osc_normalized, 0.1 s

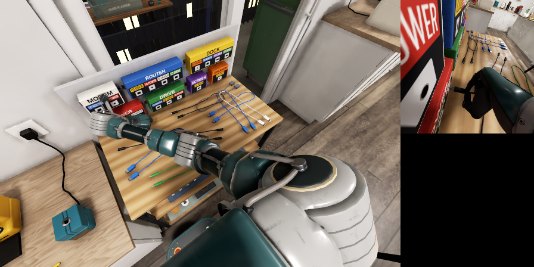R 623 -74 45, 37 -9 -92, -24 -97 0, 0, tips 16 38 106, 19 53 108, 7 45 62, -11 43 56, -22 42 51. Base. Head -34 57. Camera 112 -41 663, 44 -30 -84, -57 -83 0

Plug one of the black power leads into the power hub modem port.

[0.007, 0.001, 0.000, 0.000, 0.000, 0.000, 1.00, 0.000, 0.000, 0.000, 0.000, 0.000, 0.000, 0.000, 0.000, 0.000, 0.000, 0.000, 0.000, 0.000, 0.000, 0.000, 0.000, 0.000, 0.000, 0.000, 0.000]
